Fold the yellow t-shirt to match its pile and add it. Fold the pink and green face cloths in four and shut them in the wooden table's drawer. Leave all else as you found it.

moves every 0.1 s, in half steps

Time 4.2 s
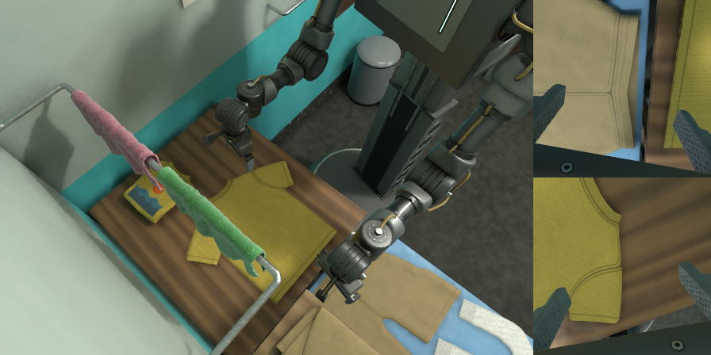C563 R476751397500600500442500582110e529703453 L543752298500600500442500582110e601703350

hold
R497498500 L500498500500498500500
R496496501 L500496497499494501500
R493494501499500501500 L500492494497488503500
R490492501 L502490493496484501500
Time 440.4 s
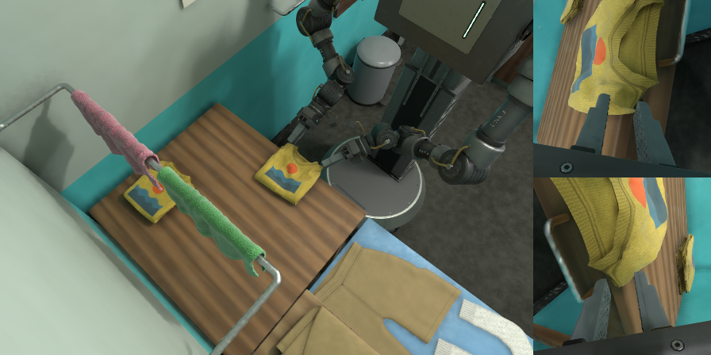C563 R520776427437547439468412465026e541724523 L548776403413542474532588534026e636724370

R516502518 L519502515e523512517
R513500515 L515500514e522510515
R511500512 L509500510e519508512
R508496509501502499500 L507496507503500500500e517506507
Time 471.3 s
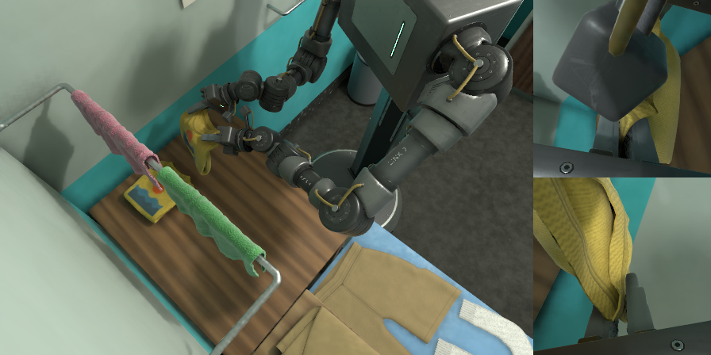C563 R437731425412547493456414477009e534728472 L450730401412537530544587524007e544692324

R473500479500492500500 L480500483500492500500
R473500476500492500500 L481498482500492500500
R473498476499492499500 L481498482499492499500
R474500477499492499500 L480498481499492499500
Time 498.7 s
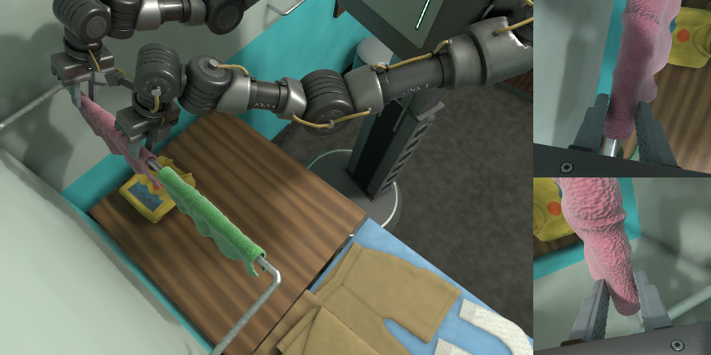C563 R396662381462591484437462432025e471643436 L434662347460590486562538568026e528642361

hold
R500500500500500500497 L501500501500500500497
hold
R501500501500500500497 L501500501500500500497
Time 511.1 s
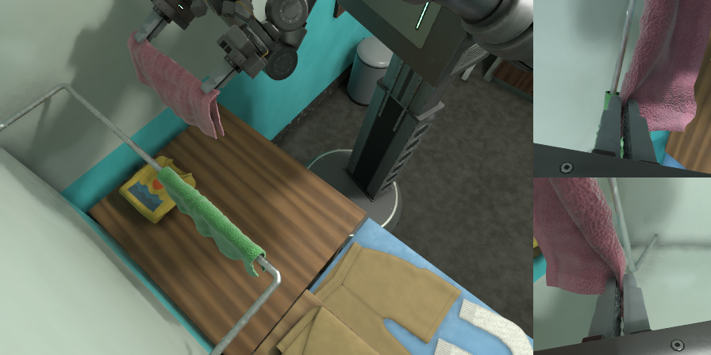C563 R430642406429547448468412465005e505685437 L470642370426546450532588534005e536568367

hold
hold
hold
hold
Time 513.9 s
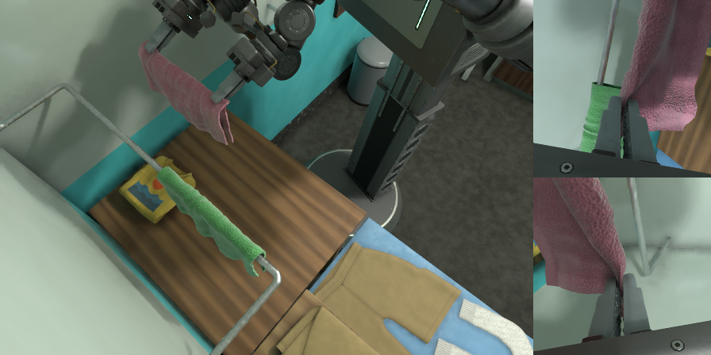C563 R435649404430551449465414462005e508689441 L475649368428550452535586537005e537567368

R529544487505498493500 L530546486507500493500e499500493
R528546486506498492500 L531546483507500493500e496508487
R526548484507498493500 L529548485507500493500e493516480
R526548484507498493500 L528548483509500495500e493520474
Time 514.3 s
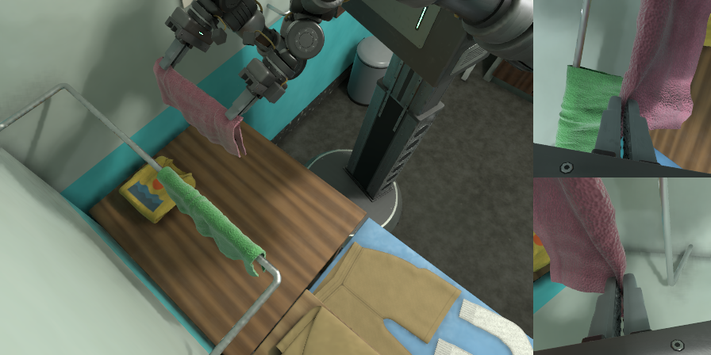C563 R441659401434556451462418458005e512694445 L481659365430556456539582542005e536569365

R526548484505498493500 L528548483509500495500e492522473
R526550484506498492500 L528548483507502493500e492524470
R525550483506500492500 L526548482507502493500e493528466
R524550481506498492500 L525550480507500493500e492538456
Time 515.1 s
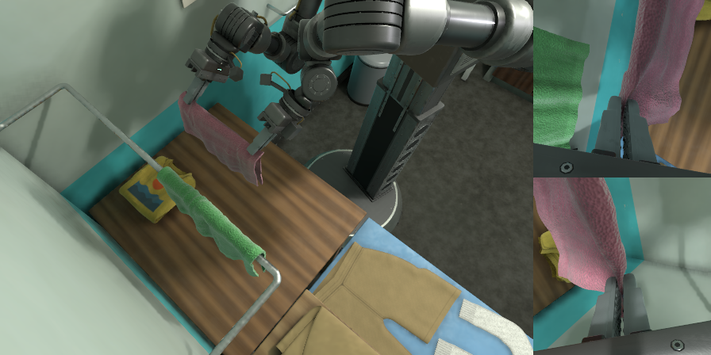C563 R451681393441567455454426450005e516700458 L491681356435566463546573550005e533582350

R520554477506498492500 L522554477507502493500
R520554477506498492500 L521554476507502493500
R520556474506498492500 L521556473509500495500e515556427
R518556475506498492500 L518556473509500495500e523568418
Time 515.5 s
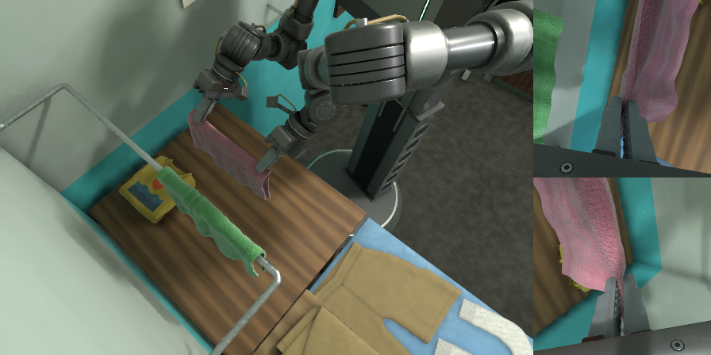C563 R455693388445572458451431446005e514701463 L496692351438571467549568554005e534593338

R517558474506498492500 L518558473507500493500e530570417
R518558473506498492500 L518558473507500493500e541574414
R517558471506498492500 L518558473509502495500e552582408
R514560471506498492500 L519560470509502495500e566586409
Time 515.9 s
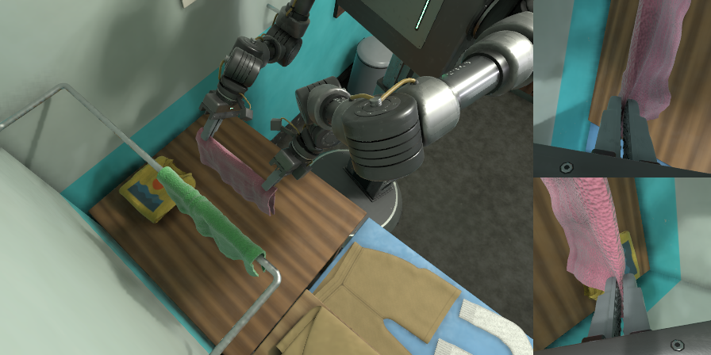C563 R458705383450577460448437443005e511701466 L499705345441576471553563557005e542609320

R514560471506498492500e481488503 L517560468507500493500e563576424
R516556473505498493500e481486503 L516556470506500495500e554554443
R509534484e489492499 L511536482
R502512496501500499500e500500497
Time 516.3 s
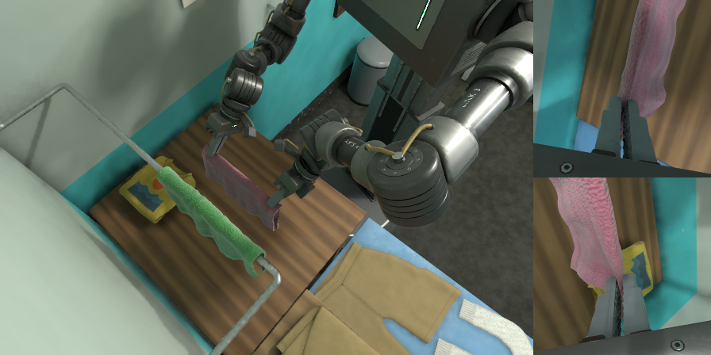C563 R460715377453580462446440441005e507699467 L502715340443578474554559559005e552621308

Re503500497 L500498503501500499500
R501500504
hold
hold
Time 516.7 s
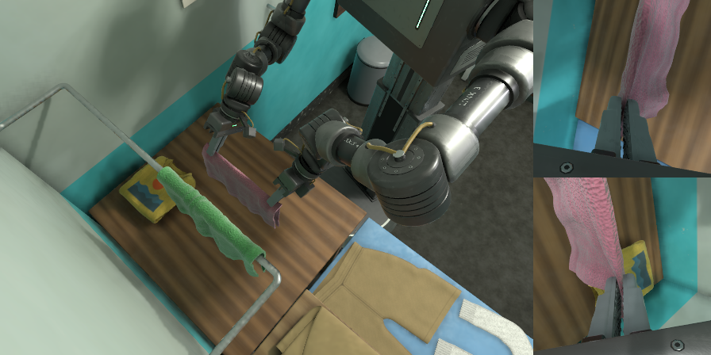C563 R460715378453580462446440441005e507699467 L502714340444578474555559559005e553621308

hold
R499500499 L500500500
R497500500 L500500500
hold
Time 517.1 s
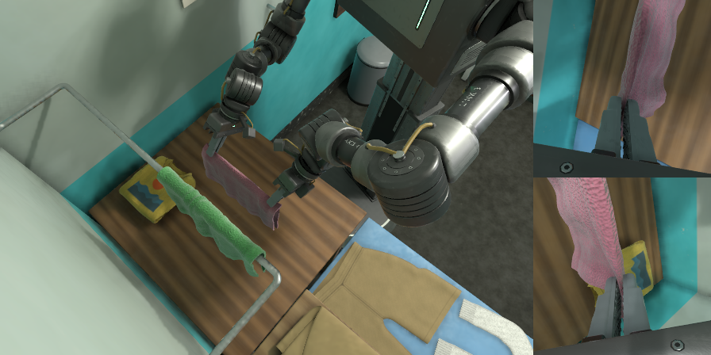C563 R460715378453580462446440441005e506699467 L501715340444578474555559559005e553621308

L500502500
hold
L500500500
hold
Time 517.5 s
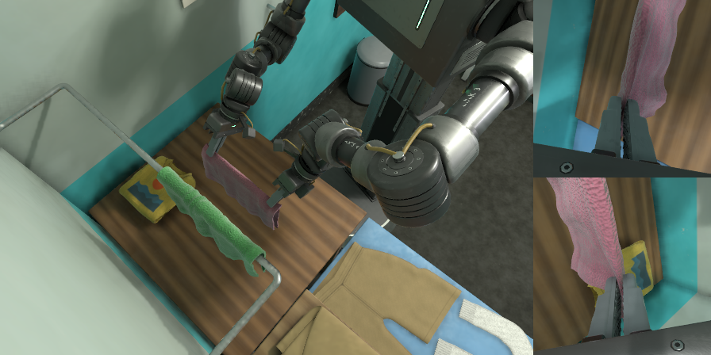C563 R460715378453580462446440441005e506699467 L501715340444578474555559559005e553621308

hold
hold
hold
hold
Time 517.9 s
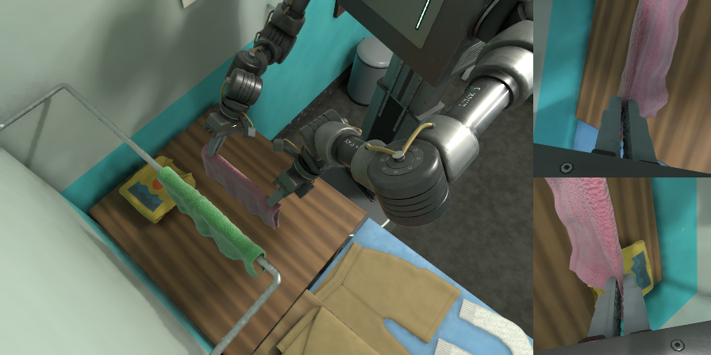C563 R460715378453580462446440441005e506699467 L501715340444578474555559559005e553621308

hold
R494514481 L492516483
R486530464 L482530465499500501500e531530478
R481538455499500501500 L480538456499500501500e540542472
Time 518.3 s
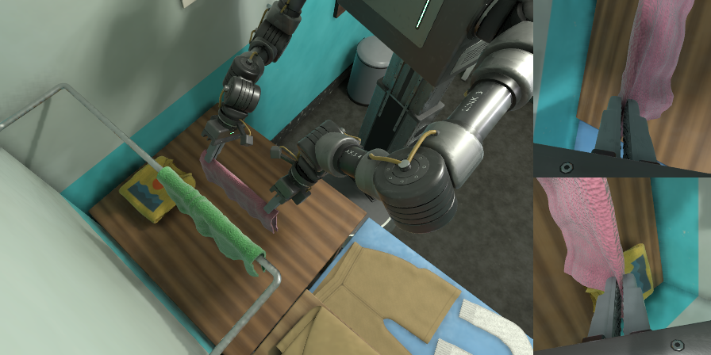C563 R458719373453580463446440441005e503696465 L499719336443578473554560559005e555624305

R484538455 L480538456499500501500e532536479
R485536460 L481536461499500501500e525530486
R485532465497498500500 L482534468e523536493
R483530469 L483532469499498501500e523536490
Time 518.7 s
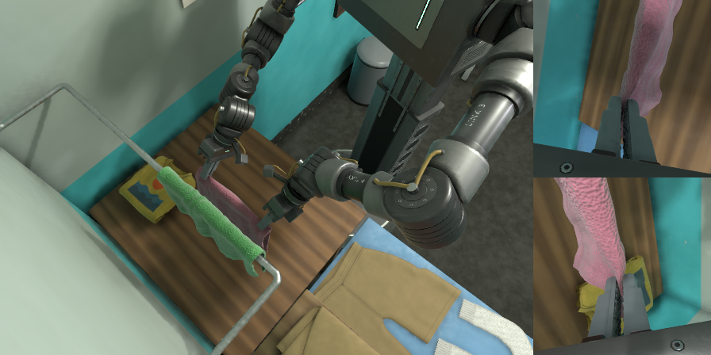C563 R454727365453579461446439441005e497692462 L495727328443577472554561559005e561631302

R485530471 L483532469499498501500e516532497
R485532471499500501500 L482530471499500501500e504522504
R483530469 L480530472499500501500
R482528471499500501500 L480530475499500501500e505526503
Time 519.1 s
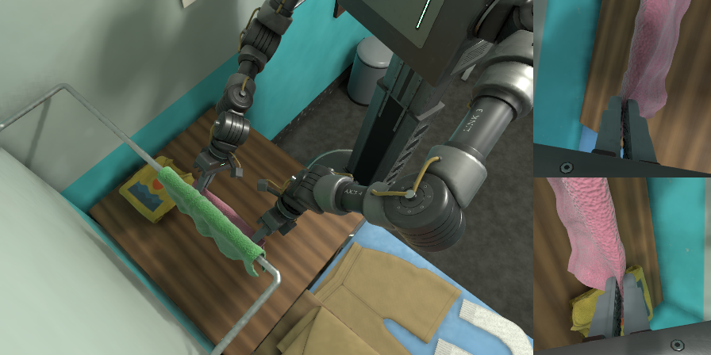C563 R451733358452578461447438442005e494688456 L490733321443577471553562558005e563636302

R482526474497500503500 L482528474497500503500e511530501
R484526477 L483526475e508528503
R486526478499500501500 L486524478
R488526484499500501500 L489526485499500501500
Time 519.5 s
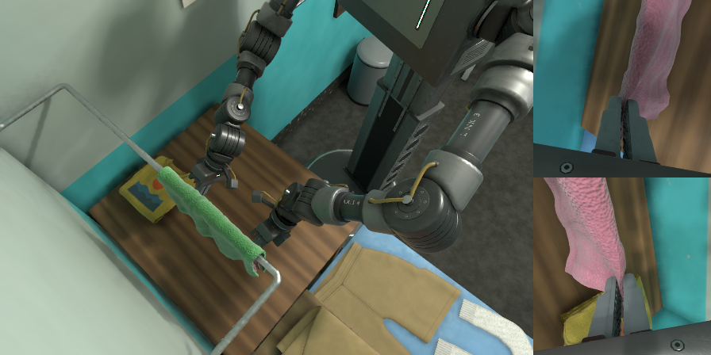C563 R447739353451577460448437443005e494685450 L487739316442576470552563557005e564642303

R493524490 L492524491497500503500
R501524499499500501500 L499524499
R507522507 L507522505
R512522513 L511522512
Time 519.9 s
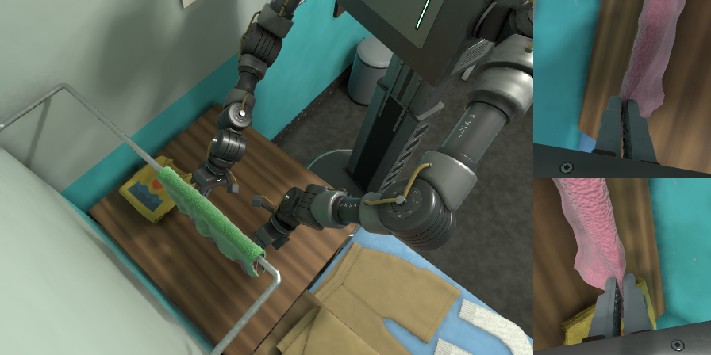C563 R447744353450577459448436443005e495685449 L487744316441575469552564557005e564646305

R515522516 L515524516
R516522518 L516522518e515530502
R517524519 L517522519
R517524519 L520524519
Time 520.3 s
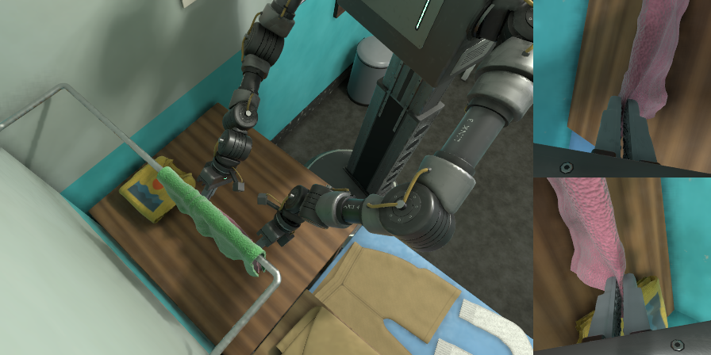C563 R451749357450577459448436443005e496688452 L490749320441575469552564557005e566652306

R517522519499500501500 L519522521499500501500
R520524522 L520524522497500503500
R520524525499500501500 L520524522
R523524525497500503500 L523524525497500503500e511528509
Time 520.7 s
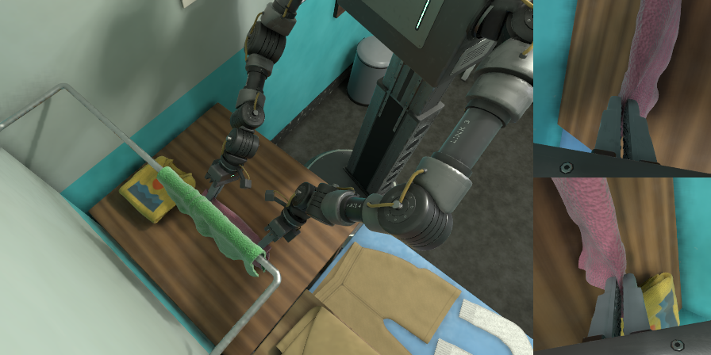C563 R455754362450575458449435444005e498691457 L495754325440573468551566556005e567656308

R524524527 L521524527e516532509
R524524527497500503500 L524526527499500501500e512528511
R524524527 L524524527497500503500e506524513
R523526528499500501500 L524524527e509528513
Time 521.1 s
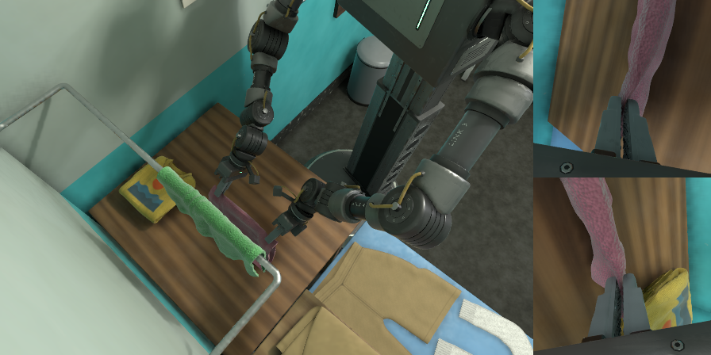C563 R460760368448574457450433445005e500694463 L500760330439572467550567554005e569662310

R523526525497500503500 L524526527497500503500e515532514
R524526527497500503500 L524526527e512530516
R525526528497500503500 L525528528497500503500e509532519
R525528528497500503500 L524526527496500504500e512536522
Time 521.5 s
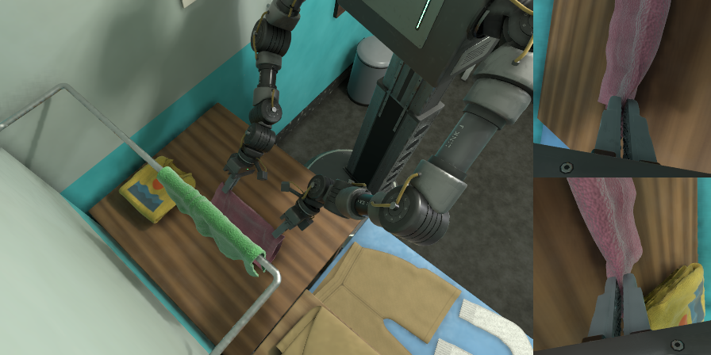C563 R465765373447572455451431446005e502697469 L505765336438570465549569553005e571669313

R525528528496500504500 L525528528496500504500e514538525
R524528527496500504500 L525528528497500505500e516538526
R524528527496500504500 L525526528497500505500e514538528
R523522525 L523524525496500504500e516534526
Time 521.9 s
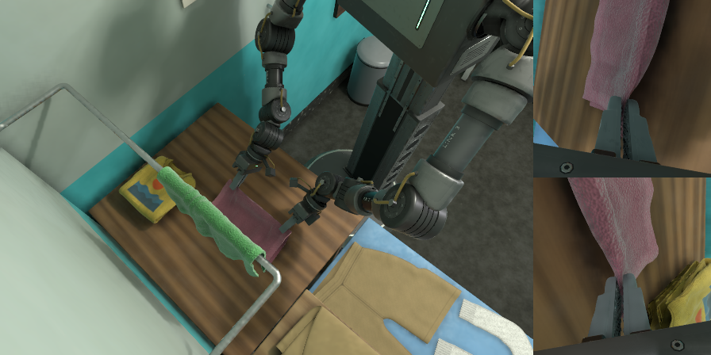C563 R470771379446570453453428448005e505699473 L510771342436568464546572552005e575677319

R521520524497500503500 L519520524496500504500e516532526
R519516521496500504500 L517516522e511528525
R517516519 L517514519497500503500e507522520
R516512518497500503500 L518514517497500503500e507520520
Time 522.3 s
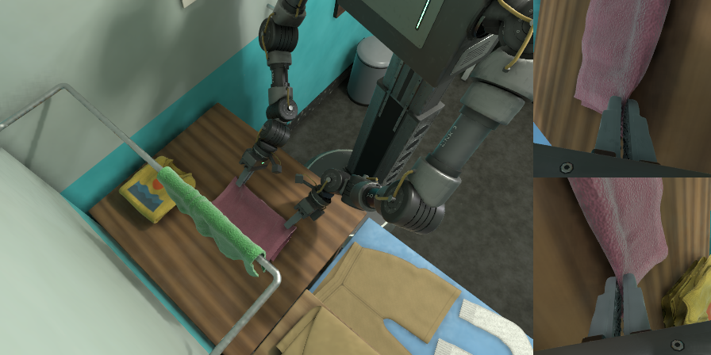C563 R474775383444568452454426450005e508701476 L514775346435566462545574550005e577683324

R515510516497500503500 L516512515497500503500e507520520
R513510515497500503500 L513510515497500503500e507518520
R513510515497500503500 L512508516497500503500e507518520
R512508513497500503500 L512508513497500503500e509516519
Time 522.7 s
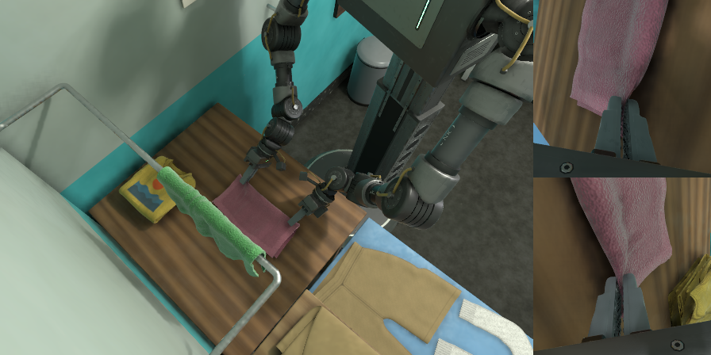C563 R477777386443566450456425452005e510702478 L517777349434564461544575549005e579687328

R509506510497500503500 L509506510497500503500e508514517
R505502506 L505502506e504508510
L503500503499500501500
hold
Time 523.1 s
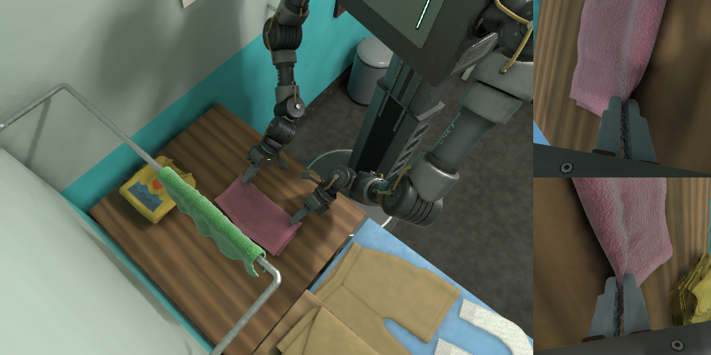C563 R478777387442565450456424452005e511703479 L518777350433563460543577548005e580689330

hold
R500500500500500500517 L499500501500500500517
L499498501e508504500
R500498500 Le513506499
